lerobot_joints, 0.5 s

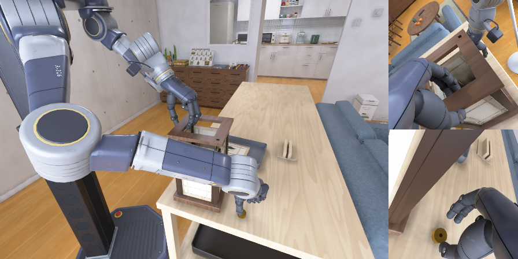R joints 59 58 -97 52 106 -47 -73, 535 -326 46, 0 0 -100, 64 77 0, 39, tips 15 20 124, 24 74 126, 6 74 126, -10 40 66, -21 39 60. L joints -19 48 -57 94 13 -94 53, 377 -179 256, -1 -3 -100, -89 46 0, 24, tips 15 -26 125, 24 -65 125, 6 -65 125, -10 -43 56, -22 -41 51. Torso joints 707. Base. Camera 362 -698 512, 8 88 -47, 99 -11 -3
{"right_j1.pos": 59.3, "right_j2.pos": 57.8, "right_j3.pos": -96.8, "right_j4.pos": 52.4, "right_j5.pos": 105.7, "right_j6.pos": -47.2, "right_j7.pos": -72.7, "right_grip.pos": 40, "right_thumb_x.pos": 14.8, "right_thumb_y.pos": 20.1, "right_thumb_z.pos": 124.4, "right_index_x.pos": 23.7, "right_index_y.pos": 73.5, "right_index_z.pos": 125.6, "right_middle_x.pos": 6.4, "right_middle_y.pos": 74.0, "right_middle_z.pos": 125.6, "right_ring_x.pos": -9.8, "right_ring_y.pos": 40.3, "right_ring_z.pos": 65.9, "right_little_x.pos": -21.4, "right_little_y.pos": 38.6, "right_little_z.pos": 59.9, "left_j1.pos": -18.6, "left_j2.pos": 47.7, "left_j3.pos": -57.5, "left_j4.pos": 93.9, "left_j5.pos": 12.8, "left_j6.pos": -93.9, "left_j7.pos": 53.2, "left_grip.pos": 25, "left_thumb_x.pos": 14.7, "left_thumb_y.pos": -25.8, "left_thumb_z.pos": 124.5, "left_index_x.pos": 23.5, "left_index_y.pos": -65.5, "left_index_z.pos": 125.1, "left_middle_x.pos": 6.5, "left_middle_y.pos": -65.0, "left_middle_z.pos": 124.7, "left_ring_x.pos": -9.7, "left_ring_y.pos": -43.0, "left_ring_z.pos": 56.0, "left_little_x.pos": -22.0, "left_little_y.pos": -41.5, "left_little_z.pos": 50.6, "t1.pos": 706.9, "forward.pos": 0.0, "left.pos": 0.0, "turn_left.pos": 0.0}

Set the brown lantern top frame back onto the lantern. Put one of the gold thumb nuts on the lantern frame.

{"right_j1.pos": 59.3, "right_j2.pos": 57.7, "right_j3.pos": -96.8, "right_j4.pos": 52.3, "right_j5.pos": 105.7, "right_j6.pos": -47.2, "right_j7.pos": -72.8, "right_grip.pos": 40, "right_thumb_x.pos": 14.8, "right_thumb_y.pos": 20.0, "right_thumb_z.pos": 124.5, "right_index_x.pos": 23.7, "right_index_y.pos": 73.6, "right_index_z.pos": 125.6, "right_middle_x.pos": 6.3, "right_middle_y.pos": 74.2, "right_middle_z.pos": 125.6, "right_ring_x.pos": -9.9, "right_ring_y.pos": 40.3, "right_ring_z.pos": 66.0, "right_little_x.pos": -21.1, "right_little_y.pos": 38.6, "right_little_z.pos": 59.9, "left_j1.pos": -18.4, "left_j2.pos": 47.6, "left_j3.pos": -58.3, "left_j4.pos": 93.4, "left_j5.pos": 13.1, "left_j6.pos": -93.5, "left_j7.pos": 54.3, "left_grip.pos": 10, "left_thumb_x.pos": 16.7, "left_thumb_y.pos": -51.4, "left_thumb_z.pos": 116.5, "left_index_x.pos": 22.5, "left_index_y.pos": -55.5, "left_index_z.pos": 122.1, "left_middle_x.pos": 5.5, "left_middle_y.pos": -51.0, "left_middle_z.pos": 118.7, "left_ring_x.pos": -9.9, "left_ring_y.pos": -42.4, "left_ring_z.pos": 55.8, "left_little_x.pos": -21.7, "left_little_y.pos": -41.5, "left_little_z.pos": 50.4, "t1.pos": 707.7, "forward.pos": 0.0, "left.pos": 0.0, "turn_left.pos": 0.0}
